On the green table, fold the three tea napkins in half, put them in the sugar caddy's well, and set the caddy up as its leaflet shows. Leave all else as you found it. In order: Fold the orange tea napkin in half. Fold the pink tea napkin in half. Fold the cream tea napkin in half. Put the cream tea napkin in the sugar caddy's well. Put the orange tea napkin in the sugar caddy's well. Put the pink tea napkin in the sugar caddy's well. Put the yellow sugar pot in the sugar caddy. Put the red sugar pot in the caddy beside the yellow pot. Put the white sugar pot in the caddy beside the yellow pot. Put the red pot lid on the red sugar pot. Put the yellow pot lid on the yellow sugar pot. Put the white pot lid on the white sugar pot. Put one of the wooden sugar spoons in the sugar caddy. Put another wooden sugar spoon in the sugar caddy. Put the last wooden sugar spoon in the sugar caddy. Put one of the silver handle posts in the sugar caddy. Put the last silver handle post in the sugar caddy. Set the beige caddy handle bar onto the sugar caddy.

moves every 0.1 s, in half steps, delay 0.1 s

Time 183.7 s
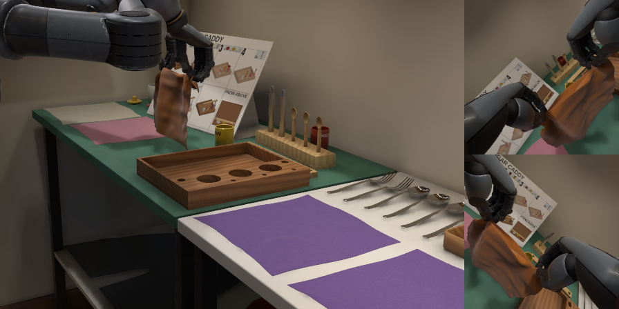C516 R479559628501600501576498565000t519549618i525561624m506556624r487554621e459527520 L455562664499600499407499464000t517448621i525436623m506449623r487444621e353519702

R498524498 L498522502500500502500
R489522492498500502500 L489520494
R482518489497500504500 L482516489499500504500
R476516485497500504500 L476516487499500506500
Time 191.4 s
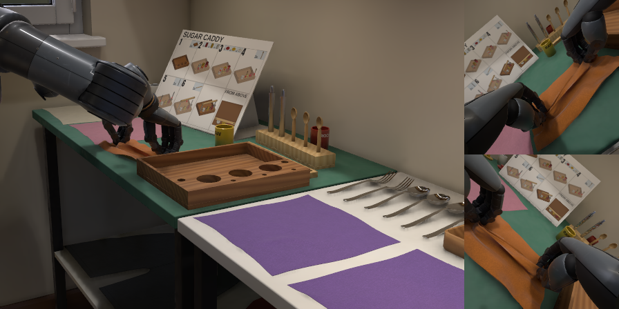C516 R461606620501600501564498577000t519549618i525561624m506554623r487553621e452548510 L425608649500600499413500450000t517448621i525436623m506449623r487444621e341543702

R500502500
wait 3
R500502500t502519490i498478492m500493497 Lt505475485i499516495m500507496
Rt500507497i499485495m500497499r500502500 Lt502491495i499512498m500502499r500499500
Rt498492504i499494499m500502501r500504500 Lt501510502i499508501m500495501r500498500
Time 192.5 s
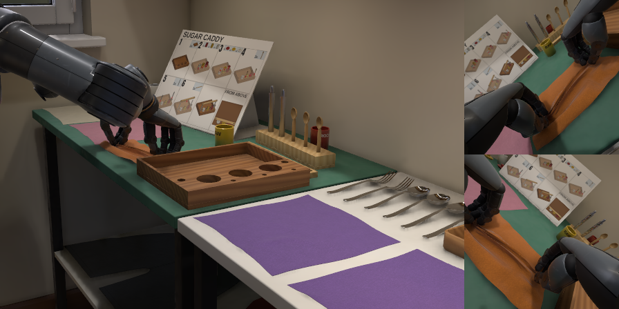C516 R461607620501600501564498577003t517538623i525558625m506557624r486558621e452549510 L425609649500600499413499450003t517461623i525441625m506443624r486442621e341543702

Rt500500499i500499499 Lt500500501m500499501
R502504500m500503500 Lt500499500i500499500m500499500r500498500
Rt500501500 L502502502m500499500
R502502500t500499500i500503500m500505501r500502500 L505504505t500503500i500495500m500496500r500496500
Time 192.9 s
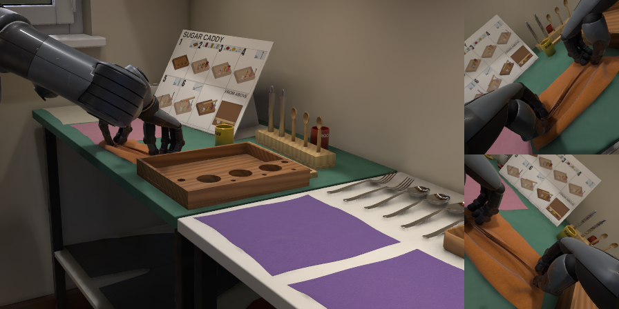C516 R461607620501600501564498577007t517534623i524557624m506558624r486559621e452549510 L425609649500600499413499450009t517466624i524442624m506440624r486441621e341543702

R504502503m500505501 L505504505i500495500
R506502503t500496500i500504500m500506501r500503500 L505504505t500505500i501493500m500494500r500495500
R506504503m500506501 L505504505t500505500i501494501
R506504503t500495500i500503500m500507501r500503500 L505504505t500506499i501492500m500493500r500495500
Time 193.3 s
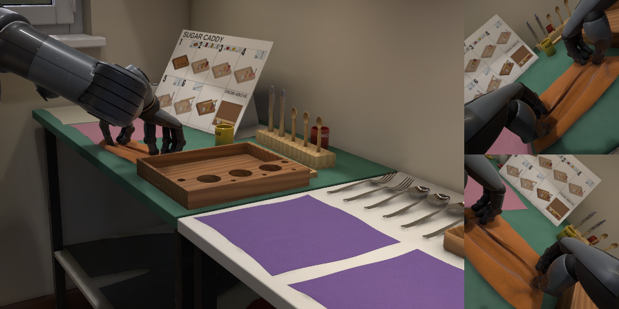C516 R461607621501600501564498577012t517532623i525561624m506562624r486561621e452549511 L426609650500600499413500450018t517470624i525436624m506436624r486436621e341543702

R506502503t500495500 L505502505t499506500m500494501
R506502503t500494501i500504501m500507501r500504500 L505502505t499508500i501491501m500493501r500495500
R506504503t499495501 L507504505t499505500i501493500
R504504503t499494500i500504500m500507501r500503500 L505504505t500506500i501492500m500492500r500495500
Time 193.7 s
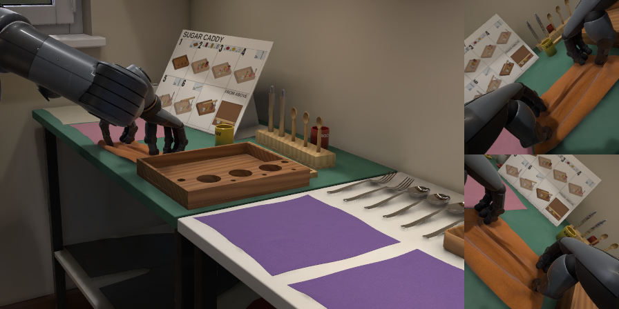C516 R462607621501600501564498577021t517528623i525564625m506567624r486565621e452549511 L427609651500600499413500450031t517477623i526429624m506430624r485431621e342543702

R504504503t499494500r500502500 L505504505
R504504503t499493500i500503500m500501500r500503500 L505502505t500506500i501493500m500491500r500495500
R504502503m500499500 L505502505t500505500
R504504503t499493500i500503500m500501500r500503500 L505504505t500507500i501494500m500492500r500496500
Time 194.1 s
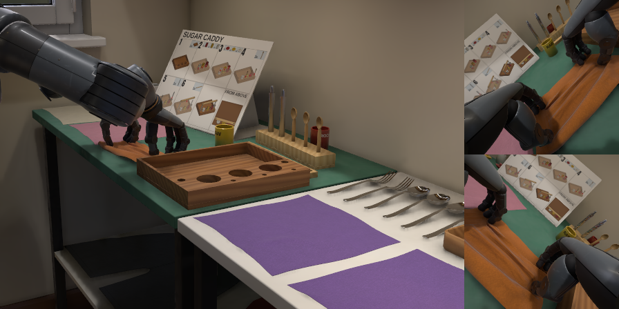C516 R463607622501600501564498577030t517523623i525568625m506571625r486568621e452549512 L428609652500600499413500450044t517482623i526422624m506423624r485426621e342543702

R504504503m500501500 L505504505t500506500m500494501
R504504503t499494501i500504500m500502500r500504500 L505504505t499508500i501494501m500493501r500496500
Rm500502500 L505502505t499507500
R504504501t500495501i500503500m500504500r500504500 L505504505500500502500t499509500i501495500m500491501r500495500
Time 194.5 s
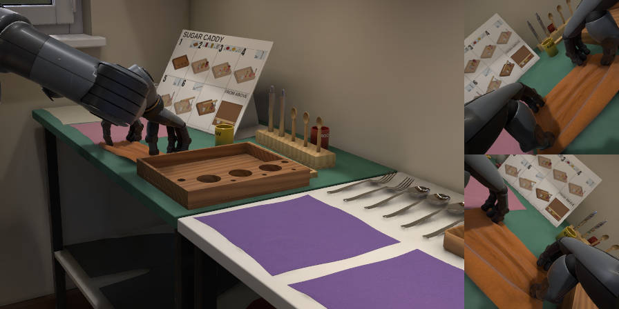C516 R463607623501600501564498577037t516519623i526572625m506572625r485572621e452549512 L429609652500600499413500450054t517487623i527416625m506419624r485422621e342542702

R506504501t500495500i500502500m500502500r500502500 L505504505t500503500
R506504501t500494500i500503500m500503500r500503500 L505504505i500495499m500491500r500495500
R506504501 L505504505i500497500
R504504503m500501500 L506504503i500501501m500494501
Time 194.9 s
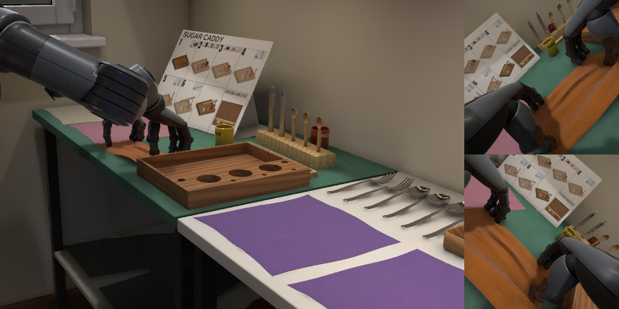C516 R464607623501600501564498577043t517515624i526575625m506576625r485575621e453549513 L430609653500600500413499450065t517493623i527411624m506412624r484416621e342542702

R504504503 L506504503t500499500i500504500m500497501
Rt499499500 L506504503t500494500i500504500m500500501r500502500
Rt499500500 L504504503t501486500i499507500m500503500
Rt500505500i500498500m500499500r500496500 Lt501480498i499510500m500506500r500503500
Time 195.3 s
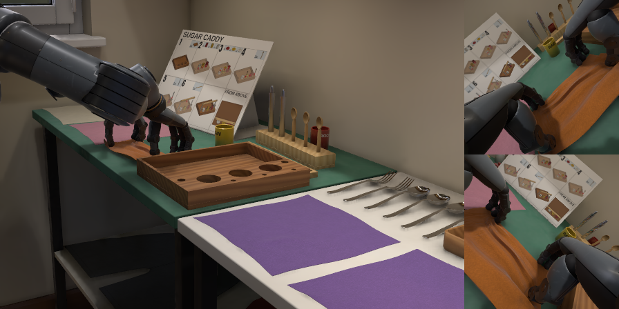C516 R464607624501600501564498577046t517514624i526576625m506576625r485576621e453549513 L431609654500600500413500450060t517489623i527414624m506412624r484416621e343542702

Rt500511499i500495499m500497499r501494500 Lt501488499i499508500r500503500
Rt500516498i499492499m500496499 Lt500495500m500506500r500506500
Rm500496499r500496500 Lt500501501i500504500m500505500r501507500
R502502500t500507499m500497500r500496500 Lt499502501i500502500
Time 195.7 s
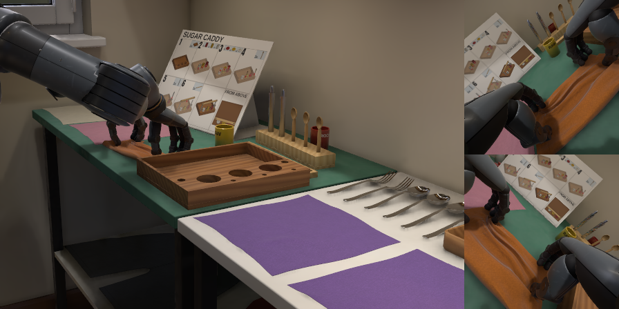C516 R464607623501600501564499577031t517524623i526569624m506573624r485571621e453549513 L431609654500600500413500450039t518475623i526422625m506418624r485421621e343542702

Rm500497500r500496500 Li500502500m500503500r500504500
Rt500499501r500496500 Lt500502500i500502500m500503500r500503500
Rt500498501r500497500
R502498500t500497501i500500501m500499501 L498500500t500502500r500502500
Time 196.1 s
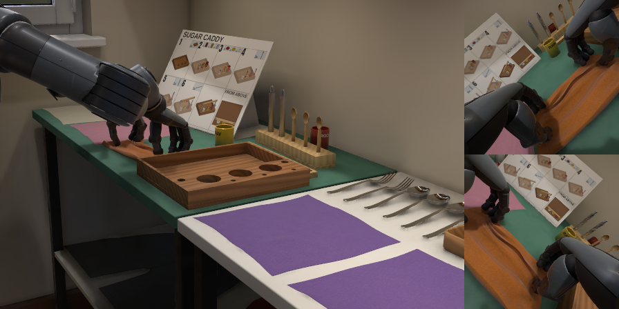C516 R465607623501600501564498577025t517527623i525567624m506569624r486566621e453549513 L431609654500600500413500450039t517477623i526422625m506421624r485427621e343542702

R502494500r500498500 L498496500
R500482500i500501500r500499500 L500484500i500501500
R500468500t500496500i500504500m500503500r500505500 L502472500
R500460502500502500500t500495500i501506500m500505500r499509500 L504462503t500502500i500499500m500499500r500499500
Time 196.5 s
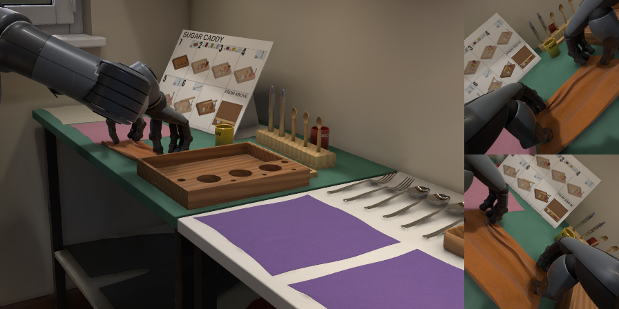C516 R465605624501600501564498577027t517524623i525568624m506569625r486564621e453549513 L431607654499600499413499450039t517478623i526424625m506422624r485428621e342541702

R501460504500504500500t500491500i501510500m500509500r499514500 L505460505500502500500t500506500i500496500m500497500r499494500
R501462506500506500500t500496500i500504500m500504500r499507500 L508462510500504500500t500508500r499492500
R502462511500508500500t500493500i501507500m500507500r499508500 L511462516500506500500t500512500i501492500m500493500r499488500
R502464513500510500500t500497500i500503500m500503500r500503500 L513462519500508500500t500506500i500497500m500498500r499494500
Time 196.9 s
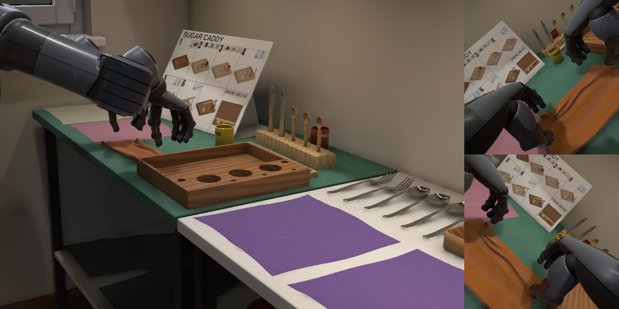C516 R465596625501600502567498574042t517517623i526576624m506576625r485576621e454545514 L432599656499600499412499452049t517485623i527420625m506419624r485422621e342537703

R502462513500512500500t500493500i501507500m500507500r499507500 L513462519500510500500t500506500i501495500m500495500r499494500
R502462511500512500500t500497500i500503500m500503500r500503500 L513464519500510500500
R502466509498510500500t500494500i501506500m500506500r499506500e509484518 L513466517500508500500t500503500i500497500r500497500e497468506
R502472509500508500500t500497500i500503500m500503500r500503500 L512470514500506500500t500502500
